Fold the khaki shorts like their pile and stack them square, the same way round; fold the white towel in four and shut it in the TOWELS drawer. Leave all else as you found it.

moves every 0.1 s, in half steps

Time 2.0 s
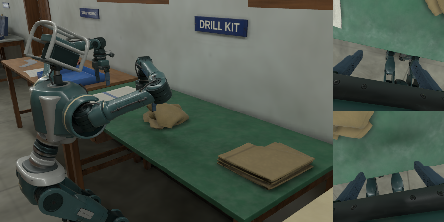C521 R469643636501600501560500420110e488600564 L405629702501600500560499420110e335588723

hold
hold
hold
R513492486501504498500
R529484469502508496500
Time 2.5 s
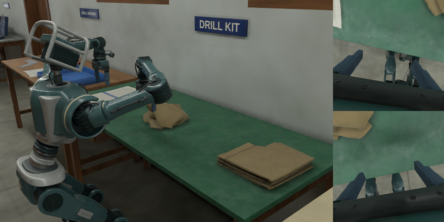C521 R470642635501600501559500419110e488600563 L405629702501600500560499420110e335588723

R545474450502512494500
R557468437501516494500
R562466431501518492500
R562466431501518492500e485502433
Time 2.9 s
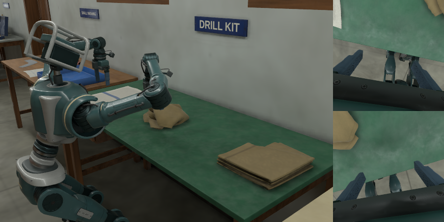C521 R480637624505600502551499414110e487602549 L405629702501600500560499420110e335588723

R562466431501518492500e483502438
R562464431501518492500e484506445
R562464431501518492500e481500448
R564464432501520492500e477494451
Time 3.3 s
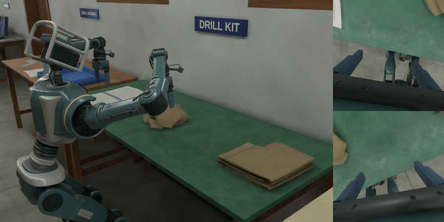C521 R496628607512599503537498407110e483602537 L405629702501600500560499420110e335588723

R564464432501520492500e479500456
R562466431501518492500e480500461
R562466431502518490500e480498465
R562464431502518490500e485500474
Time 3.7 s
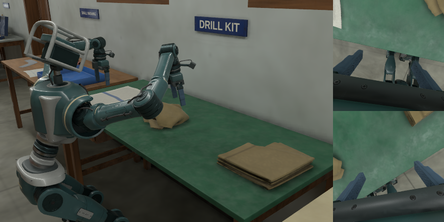C521 R509620592518598502523498403110e478602528 L405629702501600500560499420110e335588723

R562464431501518492500e485498478
R562466431501518492500e486492483
R562464431501518492500e488492486
R561464433501518492500
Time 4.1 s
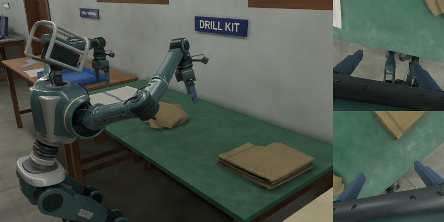C521 R521614578523597501511499401110e475601524 L405629702501600500560499420110e335588723

R564466432502518490500
R561466433502518490500
R550472445501514492500
R534480462498510495500
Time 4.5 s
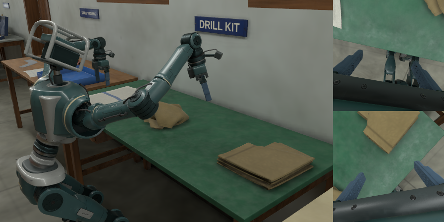C521 R536606562529596500497501400110e475600524 L405629702501600500560499420110e335588723

R519488482499506497500
hold
hold
hold
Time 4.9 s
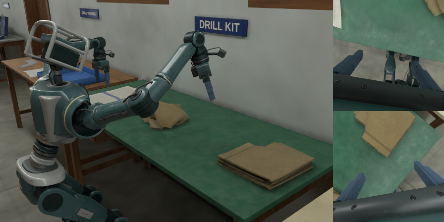C521 R538604560530595499494500400110e475599525 L405629702501600500560499420110e335588723

hold
R491504516500492500500 L508498501501504498500
R482508536500484500500 L516498503501508498500
R473510558500476500500 L526496505502512496500
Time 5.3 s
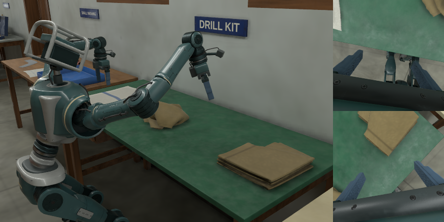C521 R536605564531595500500500400110e475599525 L407629702502600500558499419110e336587723

R464514574499470502500 L533494505502514494500
R460516579499468502500e504494510 L535494504501516494500
R460516579499466502500e502492510 L537496505501518494500
R459514580500466500500 L537496505502518494500
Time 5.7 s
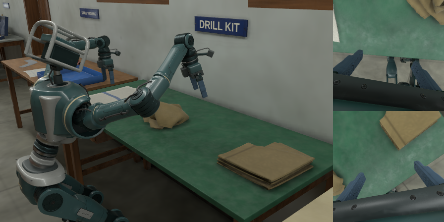C521 R528608580529595506524499403110e476599526 L414628704506600501548498412110e341586723

R459514580499466502500 L535494504503516493500
R458516578499468502500 L535494504501516492500
R458514578499468502500 L534494506501516494500
R460514579501466503500 L537494505502516494500
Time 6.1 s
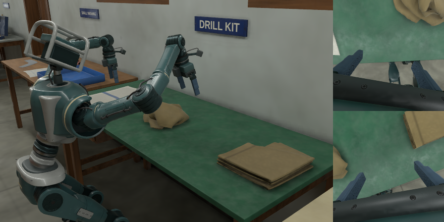C521 R520611595527596511544498410110e478597532 L421627705510599501538497407110e346586723

R460516579501466503500e508486532 L537494505502516494500
R458516578499466502500e507484534 L537494505502518494500e519494495
R458514578499466502500e510486539 L535494504501518492500
R458514578499468502500 L535494504501516492500
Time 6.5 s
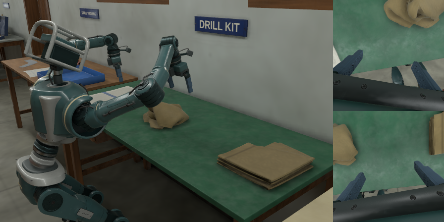C521 R511614613522596517566498425110e481594540 L429625706514599501525498403110e351585722

R458514578500468500500 L535496504502516494500
R461516577502466501500 L535494504502516494500
R461516577501466503500 L535494504502516494500
R461514577499468502500e507490555 L537494505501516494500
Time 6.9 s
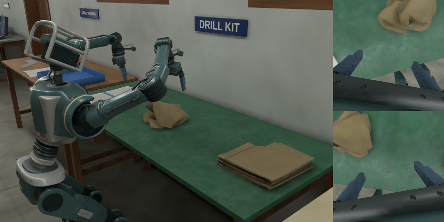C521 R501618632515596522584499446110e483593550 L437624707519598501512498401110e356585722

R458514578499468502500e504488558 L537494505501516494500
R456516577499466502500e503494560 L535494504503518493500
R460514574500468500500e503498560 L533494503503516493500
R468510560500474500500e500500550 L527496503502512494500
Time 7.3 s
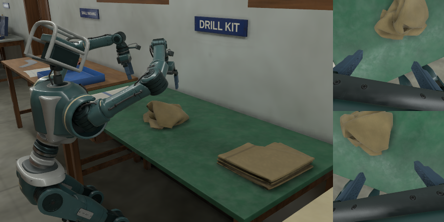C521 R491621649509597524595499469110e484591564 L445622708524597499499500400110e361586721

R477508544502482501500e500500537 L521496502502510496500
R489504521502490501500
R495502507
R500500500 L500500500
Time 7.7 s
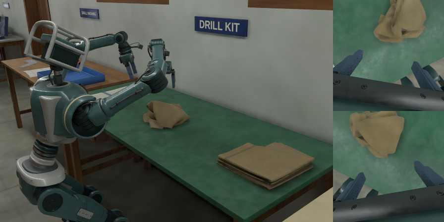C521 R488622655506597525597499478110e484591569 L448622708526597499494500400110e363586721

hold
hold
hold
R505512504497506501496 L503514497499498502494
R509528508497512501489 L508530491498496504482
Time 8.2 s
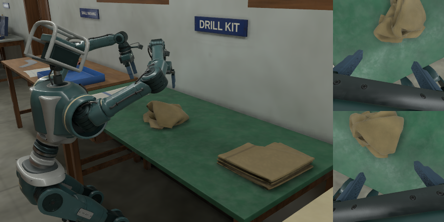C521 R489623655506597524597500476106e484591569 L448623708525597499495500400110e364586721

R514544513497516503500 L513548486500492504500
R518552514495520502492 L515558480500490504480e520506498
R521558518495524502500 L518562479499490506500e524506495
R521558518495524502492 L518564479499490506485e528510497
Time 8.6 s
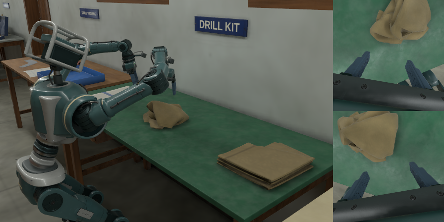C521 R492634658508598520592500462091e485594573 L452634704521598500502500400080e368588720

R520560515494524504500 L518564479499490506500e529512497
R519558517495524502493 L518562479499490506485e532514496
R519558517495524502500 L516564478499490506500e533516494
R519558517495522502495 L515564480499492506489e534518493
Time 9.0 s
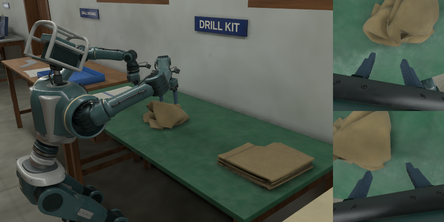C521 R497647662509599514584500445076e486599579 L455649700516599501509500400057e375591719

R518556514495518502500 L516564483498492504500e530520495
R513558514497514503500 L515566485499494502500e530522495
R508558512499508502500 L513568490e527524498
R503560508 L512570492500500500496
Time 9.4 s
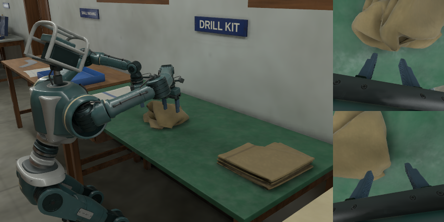C521 R500660665508599510577500437071e486604585 L459663697514599501513500401049e382596718

R503558508 L510572496
R503556508501500498497 L509570495
R502544505 L509556495
R501532503500500500500 L506540496
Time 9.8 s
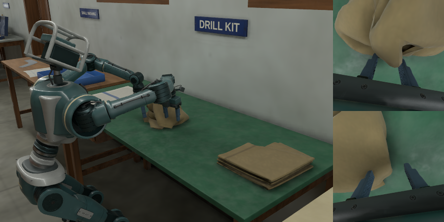C521 R500670666509599511577500437068e488609586 L460676696514599501513500401045e386603719

R499516502 L503518499
L500506500
R500500500
hold
hold
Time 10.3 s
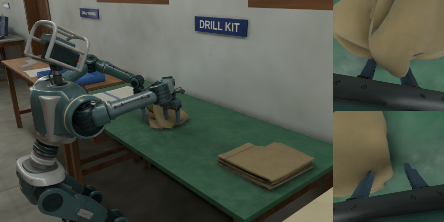C521 R500674667509599511577500437068e488611587 L461680695514599501513500401045e387604719

hold
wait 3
R501508498 L500502500
R502518496 L500504500
R503528497 L500508500e504496495
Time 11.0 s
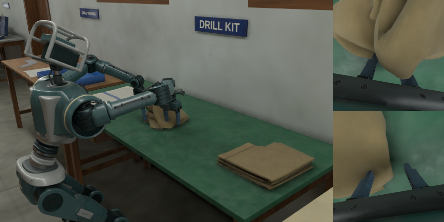C521 R501676666509599511577500437068e488611586 L461681695514599501513500401045e387605719

R504534495 L500510500500498500500
R504532495 L502508501
R503524497 L499508502
R501514498 L499504502500500500497
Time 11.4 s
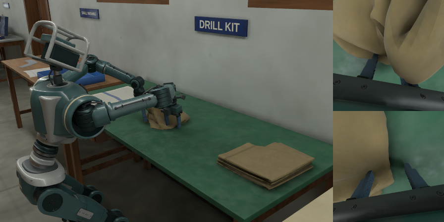C521 R501681666509599511577500437068e489614586 L461682696514599502514500401045e388604719

hold
L500500500499500502490
hold
L501500498500500500510
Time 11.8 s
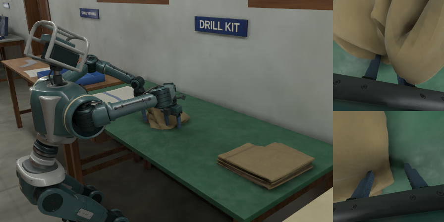C521 R501681666508599512577501437068e489615586 L461682696513599501514499401034e388605719

hold
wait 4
L502502501
L502504501
L502506501
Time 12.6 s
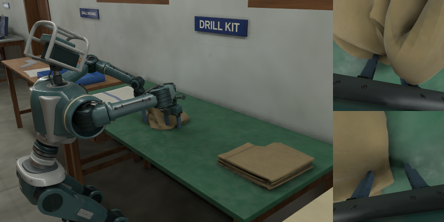C521 R501681666508599512577501437068e489615586 L461683695514599501514499401044e388605718

L502508501
L502508501
L500508500
L500508500
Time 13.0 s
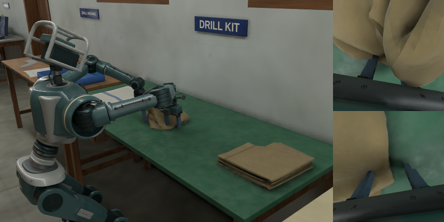C521 R501681666508599512577501437068e489615586 L461684696514599502514500401044e388605718

hold
R503508499
hold
R500508500498498499492 L500508500500500500493
hold
L500508500499500502490
R503508499
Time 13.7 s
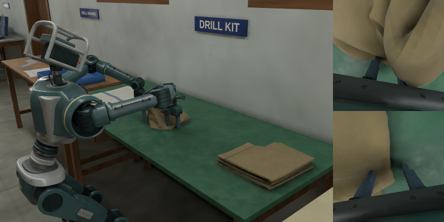C521 R501682666508599512578501437060e489615586 L461684696514599502514500401030e388605718

L500508500500502500509
hold
hold
hold
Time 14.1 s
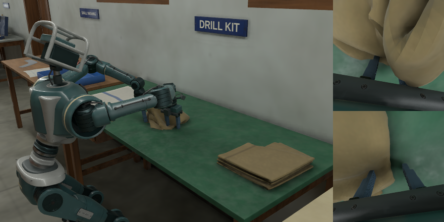C521 R501682666508599512578501437060e489615586 L461684695514599502514500401039e388605718

R503508499498502499493 L499508502499500502494
hold
hold
hold
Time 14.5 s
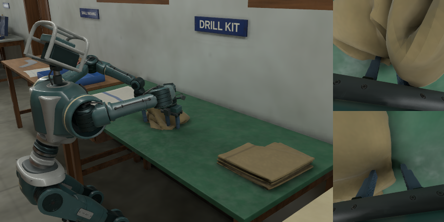C521 R501682666508599512578501437054e489615586 L461684696514599502514500401033e388605718

R502508496496500498492 L500508500500500500495
hold
R503506499498500499492 L500508500499500502495
hold
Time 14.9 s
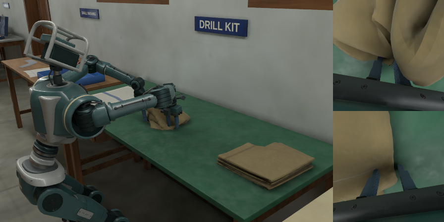C521 R501682666509599512578501437038e489615586 L461684696514599502514500401024e388605718

R503506499498500499492 L500508500500500500494
hold
R503508499498500499490 L499508502498500499495
R503508499498500499490
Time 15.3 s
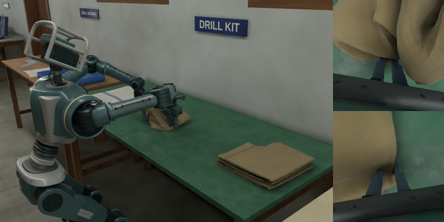C521 R501682666509599512578501437026e489615586 L462683696514599502514500401015e388605718

L498508499499500502500
hold
R501508498498500499492 L500508500499500502494
hold
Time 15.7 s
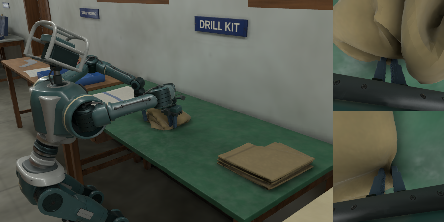C521 R501682666509599512578500437014e489615586 L461683696514599502514500401010e388605718

hold
hold
R503508497497502501494 L498510499500500500496
L498510499500500500504
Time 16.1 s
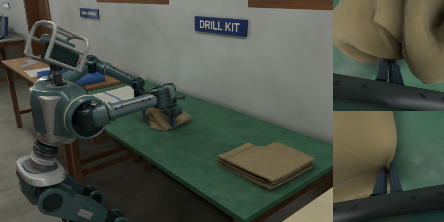C521 R501682666509599511577500437008e489615586 L461683696514599502514500401005e388605718

R501508498 L497508501499500502490
hold
L500508500
hold
L500510500
hold
L500508500
hold
R501510498
hold
R501508498
hold
L500510500
hold
L500508500
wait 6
R501510498
hold
R501508498
L500510500
hold
hold
L499508502
hold
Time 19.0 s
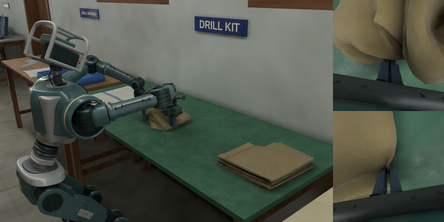C521 R501682666509599511577500437008e489615586 L461683696514599502514500401002e388605718

R501510498
hold
R501508498 L500510500
hold
hold
hold
L500508500
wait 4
L500510500
hold
R503510499
L500508500
R501508498
hold
L500510500
hold
hold
L500508500
hold
hold
hold
L500510500
hold
hold
R501510498 L500508500
hold
hold
R501498498 L497498501
R501484498 L497484503
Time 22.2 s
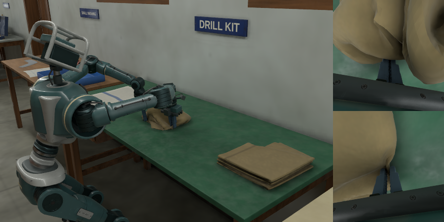C521 R501682666509599511577500437008e489615586 L461683696514599502514500401002e388605719

R501464498 L497466503
R499448497500498500495 L494452504
R499442497 L494446504
R502444496 L495448507501500498500e483472499
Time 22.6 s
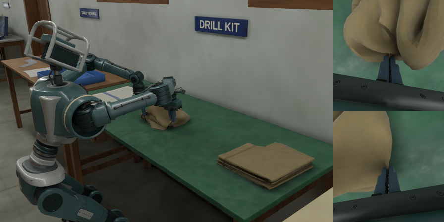C521 R501672665509599511578500437004e488611585 L460674696514599502514500401002e385602719

R502446494503502497500 L493448512501496494500e475470502
R500448489508504492500 L488448517502494490500
R501448487508504491500 L487450521502492490500
R502448486508504492500 L489450521502492490500
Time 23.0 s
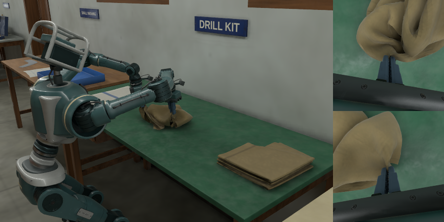C521 R502660663513598515577499436004e488605580 L458663700520598504518500402002e378596721

R502450486508504492500 L489450521505492489500
R502450486508502492500 L489448521505492489500
R504448486509502493500 L487448521503492488500
R503450488509504493500e495474472 L489450521503494488500e464480502
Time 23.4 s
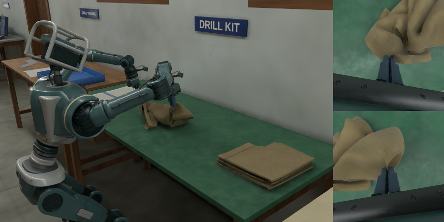C521 R502649660519596521575499434004e487600573 L455651704528596507524501403002e370592722

R501450487508504492500 L489450521502494490500e465478500
R501448487508504492500 L489448521502492490500
R502448486510504491500 L487448521503492488500
R502448486510502491500 L487448521505492489500
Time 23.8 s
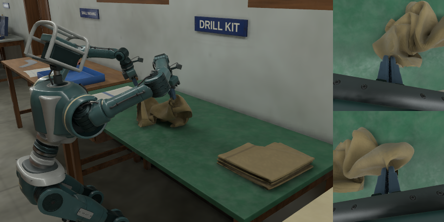C521 R502638657525593526573499432004e486595568 L453640709535593511529500404002e362589723

R502448486508502492500 L487448521505492489500
R501448487508504492500 L489450521503492488500
R503448488508504491500 L489448521503492488500
R504448486508504491500 L490450519502492490500e472486495
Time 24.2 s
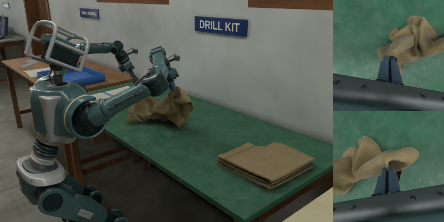C521 R503626654532589532572499430004e484592563 L450629713543589516534500406002e355587723

R501460487507502494500 L491458516503494493500
R501472492506502496500 L493470512503496493500
R502486496 L497484507
R500494500
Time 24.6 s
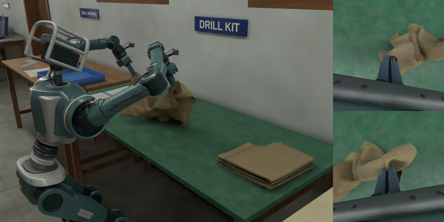C521 R503620652535587535571500429004e483591560 L448622716546587518537500407002e352585722

L500500500
hold
hold
hold
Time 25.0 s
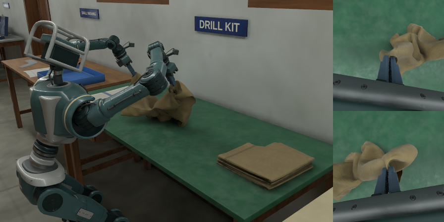C521 R503619652535587535571500429004e483591560 L448622716546587518537500407002e352585722

hold
hold
hold
hold
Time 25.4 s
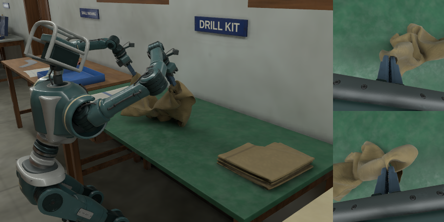C521 R503620652535587535571500429004e483591560 L448622716546587518537500407002e352585722

hold
hold
hold
hold
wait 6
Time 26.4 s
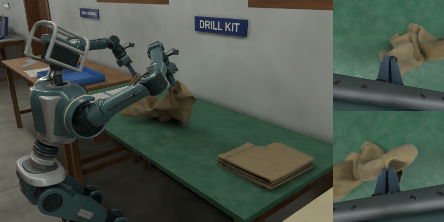C521 R503620652535587535571500429004e483591560 L448622716546587518537500407002e352585722

R504486500503500499500 L503486503501498498500
R508472501504500495500 L505472509502498494500
R511458500508500492500e492484494 L506456511504498491500
R514448502508500491500e491482492 L508446517505498487500
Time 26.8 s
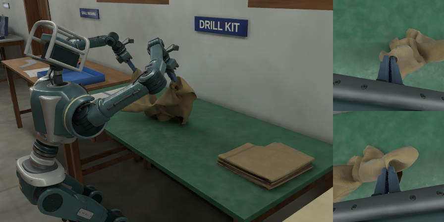C521 R504614652538585537571500429004e482589559 L449617718549585520538500408002e351584722

R516442503511498489500e492486494 L510440517505498487500
R516442503511498489500e492488494 L510438517505498487500
R517440501511500489500 L510440517505498487500
R516440503511500489500 L510438517506498485500
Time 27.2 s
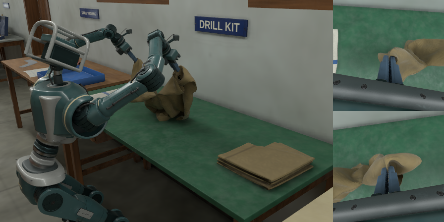C521 R508600653544578545571500430004e481586558 L452602722558578525540500408002e351582720

R516442503511500489500 L510438517508498486500
R515442500511500489500 L510440517507496488500
R515442500510500491500 L510440517505496487500e501484487
R516440503511498489500 L510438517506498485500e501484487
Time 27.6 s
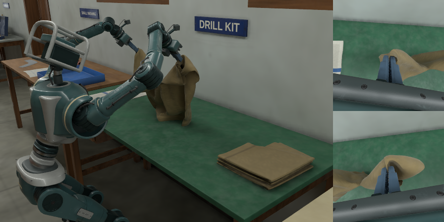C521 R511589653548572550572500430004e479584558 L454590726563572529542500409002e351579718

R516440503509498489500 L510438517506498485500e503486488
R516442503509500489500 L510440517505498487500
R516442503511500489500 L510440517505498487500
R515440500511500489500 L510440517505498487500
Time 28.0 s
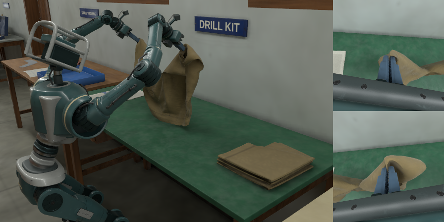C521 R515575653554563556572500431004e477581560 L456576730570563533543500410002e352577716

R515440500511500489500 L508438517508498486500
R515440500511500489500 L508438517506496485500
R516440503511498489500 L509438519505496487500e511484485
R515442500510498491500 L510440517505498487500e512482483
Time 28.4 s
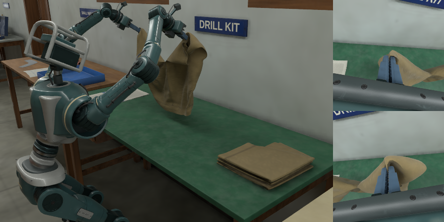C521 R519562654557554561573500432004e476579561 L458562734575554537545500411002e355574713

R511454500508500492500 L507452514505498489500
R508466501507500494500 L504466510503498493500
R506482501504500495500 L502482505
R503494499 L500494500
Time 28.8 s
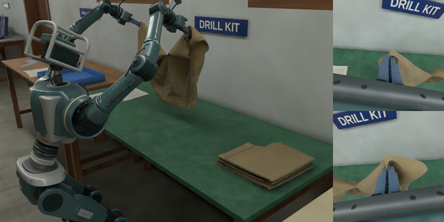C521 R520556654559550563573500432004e475577563 L459556736577550539545500411002e357572711

L498498499501500498500
hold
hold
hold
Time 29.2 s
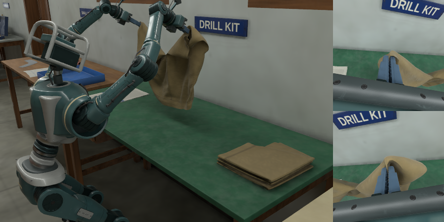C521 R520556654559550563573500432004e475577563 L459556736577550539545500411002e357572711

hold
hold
hold
hold
